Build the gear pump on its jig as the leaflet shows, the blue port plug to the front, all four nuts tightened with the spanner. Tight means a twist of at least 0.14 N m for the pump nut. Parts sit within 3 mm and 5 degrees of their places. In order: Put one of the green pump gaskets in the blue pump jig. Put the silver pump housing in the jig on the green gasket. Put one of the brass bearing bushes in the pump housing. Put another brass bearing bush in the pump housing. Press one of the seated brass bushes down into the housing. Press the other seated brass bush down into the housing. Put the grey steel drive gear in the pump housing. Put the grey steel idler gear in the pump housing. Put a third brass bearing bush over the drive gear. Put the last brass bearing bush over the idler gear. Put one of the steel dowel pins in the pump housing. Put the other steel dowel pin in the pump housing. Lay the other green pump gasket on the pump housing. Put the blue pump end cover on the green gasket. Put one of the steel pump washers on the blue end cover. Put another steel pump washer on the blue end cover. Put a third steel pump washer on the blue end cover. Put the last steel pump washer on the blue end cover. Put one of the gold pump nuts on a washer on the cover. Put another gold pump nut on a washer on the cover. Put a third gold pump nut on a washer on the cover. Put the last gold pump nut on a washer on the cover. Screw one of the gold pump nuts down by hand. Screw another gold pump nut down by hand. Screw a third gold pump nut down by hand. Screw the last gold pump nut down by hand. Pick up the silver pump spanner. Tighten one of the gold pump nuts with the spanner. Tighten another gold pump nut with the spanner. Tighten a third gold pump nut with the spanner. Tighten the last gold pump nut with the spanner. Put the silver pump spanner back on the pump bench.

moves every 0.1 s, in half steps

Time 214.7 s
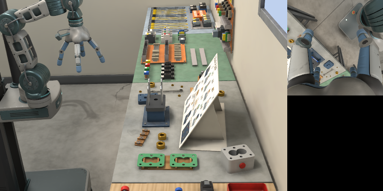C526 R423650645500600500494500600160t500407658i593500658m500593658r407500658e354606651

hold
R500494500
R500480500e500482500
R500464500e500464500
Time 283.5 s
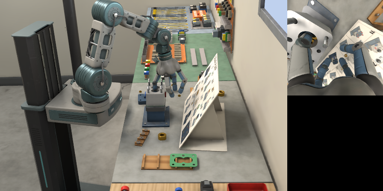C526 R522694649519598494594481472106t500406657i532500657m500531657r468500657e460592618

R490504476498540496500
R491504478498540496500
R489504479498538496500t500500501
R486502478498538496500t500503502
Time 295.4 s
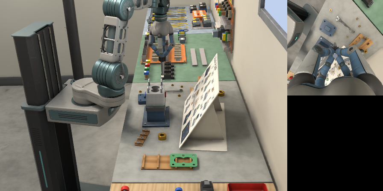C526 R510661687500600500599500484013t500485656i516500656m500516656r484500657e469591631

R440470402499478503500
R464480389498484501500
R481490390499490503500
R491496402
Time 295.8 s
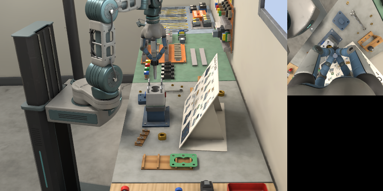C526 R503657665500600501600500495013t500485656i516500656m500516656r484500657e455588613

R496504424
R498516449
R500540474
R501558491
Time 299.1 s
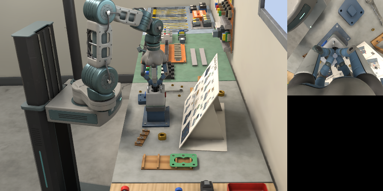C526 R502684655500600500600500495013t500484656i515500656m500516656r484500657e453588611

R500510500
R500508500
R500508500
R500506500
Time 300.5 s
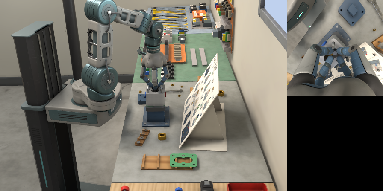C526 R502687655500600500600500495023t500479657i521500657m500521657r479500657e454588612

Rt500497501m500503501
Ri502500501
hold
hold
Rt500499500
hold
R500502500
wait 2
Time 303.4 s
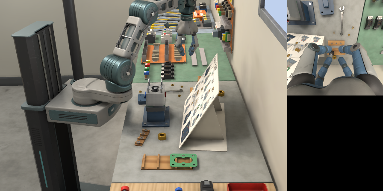C526 R546668704499600500574501567036t500473657i528500658m500528658r473500657e495604654

R602550463e557540506
R579568471e545538504
R546578480e527530502
R518578492e510524498
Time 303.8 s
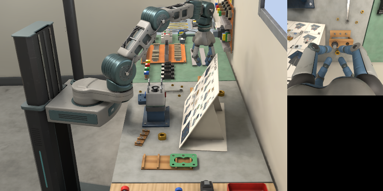C526 R563681698499600500575501567036t500473657i528500658m500528658r473500657e506612655

R503562497
R501542497
R499520498
R499506498
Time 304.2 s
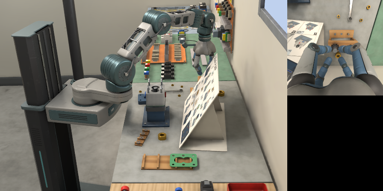C526 R564691698499600500575500566036t500473657i528500658m500528658r473500657e507615656

hold
hold
R500516500
R498532501
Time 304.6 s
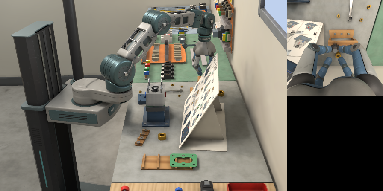C526 R564692698500600500575500566036t500473657i528500658m500528658r473500657e507615655

R498536501
R500530500
R500516500
hold
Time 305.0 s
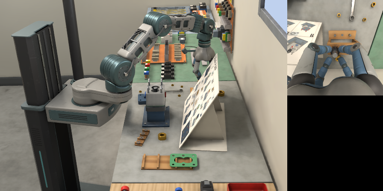C526 R564698698500600500575500566036t500473657i528500658m500528658r473500657e507617656

hold
hold
Rt500511500i488500500m500488500r511500500
hold
Rt500510500i489500500m500489500r511500500
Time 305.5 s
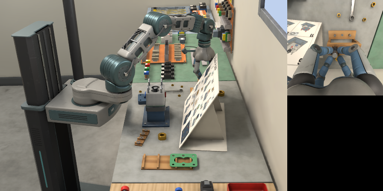C526 R564698698500600500575500566020t500481658i520500658m500520658r479500657e507617656

Rt500503499i495500498m500495498r504500499
Rt500505497i492500495m500491495r508500496
Rt500508495i488500493m500488493r512500493
Ri489500494
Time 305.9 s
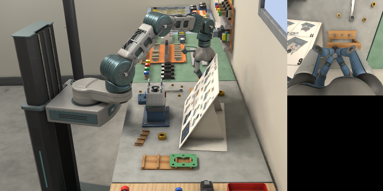C526 R564699698500600500575500566013t500484657i516500656m500516657r483500657e507617656

Rt500507497
Rt500505498i492500496m500492496r508500496
hold
hold
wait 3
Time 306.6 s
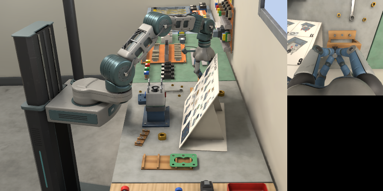C526 R564699698500600500575500566013t500484657i516500656m500516657r483500657e507617656

hold
R500478500
R499454498
R500426500
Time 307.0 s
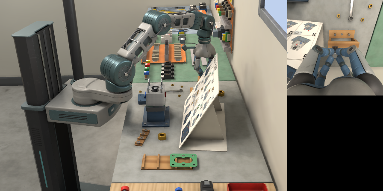C526 R564692698500600500575500566013t500484657i516500656m500516657r483500657e507615656

R496404502
R480400504t500507496i490500495m500489494r511500494
R457406507t500508496i489500494m500488493r512500493
R426420514i488500494m500487493r513500493
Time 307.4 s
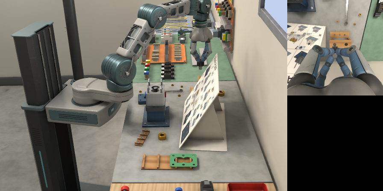C526 R557672699500600500575500566013t500484656i515500656m500516656r483500656e502608654

R400434525e436460482
R384446530e433466481
R380456530500502500500
R379466523498510501500
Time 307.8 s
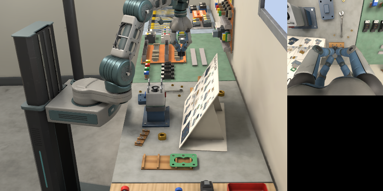C526 R533661705501600500576499565013t500484656i515500656m500516656r483500656e488599650

R379470513499520503500
R387472490501528502500
R398476461501534502500
R423480426501538502500
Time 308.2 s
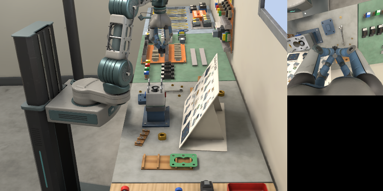C526 R510656701501600500588499548013t500484656i515500656m500516656r484500656e474593641

R451486401499540503500
R475494385499538503500
R489498378499534503500
R497502375501532502500
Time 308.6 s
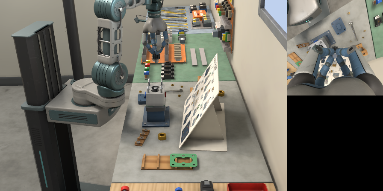C526 R505655676500600501597500523013t500484656i515500656m500516656r484500656e462589621

R499508376500530500500
R494516381498530501500
R488526390498528501500
R487542419498524501500
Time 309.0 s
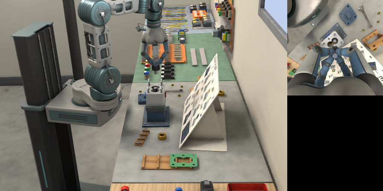C526 R503659652500600501600500501013t500484656i515500656m500516656r484500656e449588607

R487558449498518501500
R492572477498510501500
R497574493500504500500
R500560500
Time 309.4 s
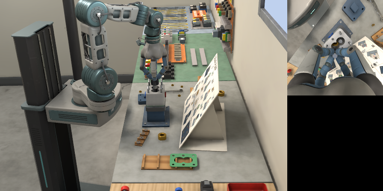C526 R502675647500600500600500494013t500484656i515500656m500516656r484500656e446588605

R501540502
R500518500
hold
hold
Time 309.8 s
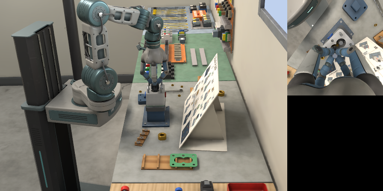C526 R502678647500600500600500494013t500484656i515500656m500516656r484500656e448588606

hold
R498500501
R498504501
R500508500
R501510502
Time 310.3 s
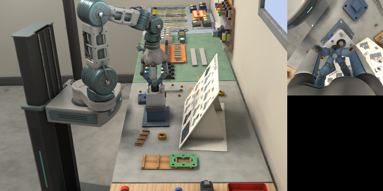C526 R502680647500600500600500494013t500484656i515500656m500516656r484500656e448588607

R500510500
R500510500t500508496i489499494m500488494r513499493
R500510500
R500510500
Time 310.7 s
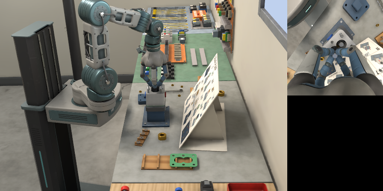C526 R502682647500600500600500494013t500484656i515500656m500516656r484500656e449588607

R500510500i489499494r513499493
R500510500i489499494r513499493
R500510500i489499494r513499493
R500510500i489499494r513499493
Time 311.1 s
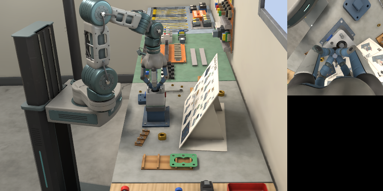C526 R502685647500600500600500494013t500484656i515500656m500516656r484500656e450588608

R500510500i489499494r513499493
R500510500i489499495r513499493
R500508500i489499495r513499493
R498504501i489499495r513499493
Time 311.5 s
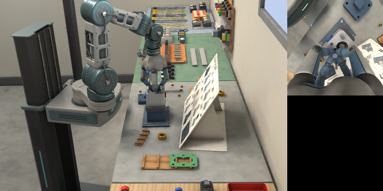C526 R502687647500600500600500494013t500484656i515500657m500516656r484500656e451588609

Ri489499494r513499493
Ri489499494r513499493
Ri489499494r513499493
R500500500t500506497i492499496m500491496r510499495
Rt500502499i497500499m500497499r503500499
Rt500499500i501500500m500501500r499500500
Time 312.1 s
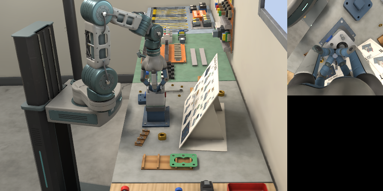C526 R502687647500600500600500494014t500484656i516500657m500516657r483500656e451588609

Rt500497500i503500500m500503500r497500500
Rt500495500i505500500m500505500r495500500
hold
Rm500504500
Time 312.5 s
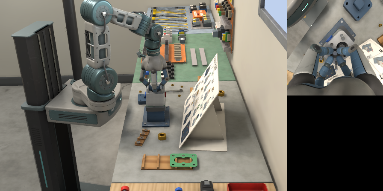C526 R502687647500600500600500494021t500479656i521500657m500519656r479500656e451588609

Rt500498500m500504500r497500500
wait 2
Rm500501501
Rt500499501
Rr499500501
R500498500t500492501i508500500m500509501r494500501
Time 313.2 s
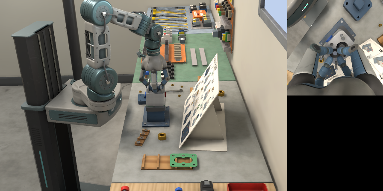C526 R502687647500600500600500494025t500478656i521500657m500522656r477500656e451588609

R500484500t500483501i514500500m500518501r488500501
R500464500i513500501m500515501r488500501
R499442498498496501500t500493500i509500500m500507500
R501432493498490501500i504500500
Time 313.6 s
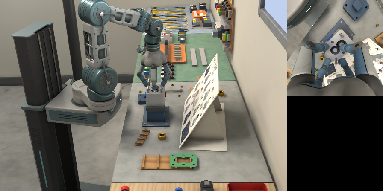C526 R502680647500600500600500496056t500462657i534500657m500537658r465500657e448588607

R503448477500480500500t500501500
R505472456500472500500r499500500
R507502436498460501500
R510528426498448501500
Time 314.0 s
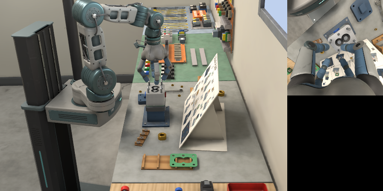C526 R503673639500600500599500517054t500463657i536500657m500537657r464500658e443588604

R511546424500442500500
R510554426500438500500
R508558431500436500500
R507562436497436499500
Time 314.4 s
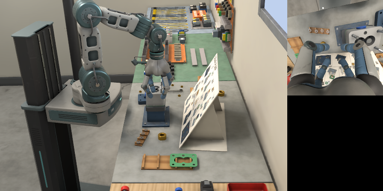C526 R505684623499600501581500558054t500463657i536500657m500537657r464500658e443588604

R506566439499436498500
R506568443499436498500
R508572447499438498500
R506574452497442499500e545514494
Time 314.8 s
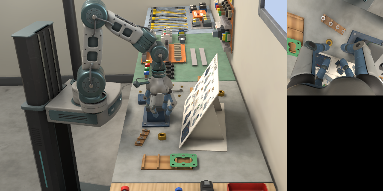C526 R506699610500600501546500589054t500463657i536500657m500537657r464500658e450589604

R506570463497452499500e543518493
R502562473499462498500
R503548486499474498500
R502532495500484500500
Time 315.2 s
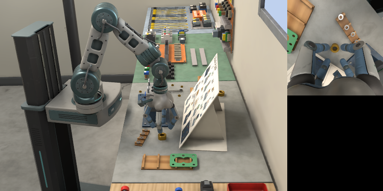C526 R507712604500600500519500598054t500463657i536500657m500537657r464500658e459593602

R499516498
hold
R500500500499500498500
hold
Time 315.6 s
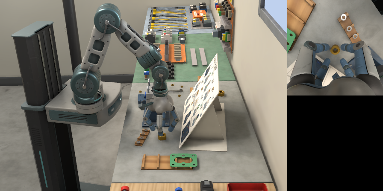C526 R507714604500600500515500599054t500463657i536500657m500537657r464500658e461594602

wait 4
R500502500
hold
hold
hold
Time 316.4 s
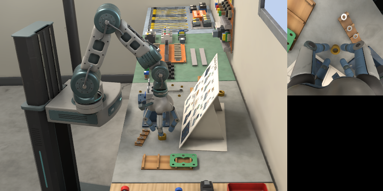C526 R507715604500600500516500599054t500463657i536500657m500537657r464500658e461594602

R500500500500512500500
R500500500500528500500
R500500500500548500500
R500498500500566500500
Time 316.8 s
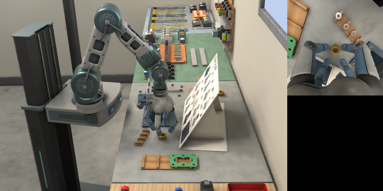C526 R507715604500600500535500594054t500463657i536500657m500537657r464500658e461594602

R501498502500578500500
R501500502500584500500
R500500500500586500500
R499500498500584500500
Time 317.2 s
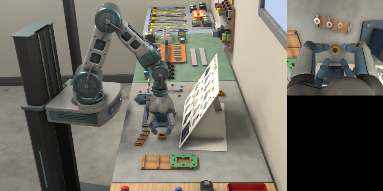C526 R507714604500600500582500557054t500463657i536500657m500537657r464500658e462593603

R500500500500574500500
R500500500500562500500
R500500500500544500500
R500500500500528500500
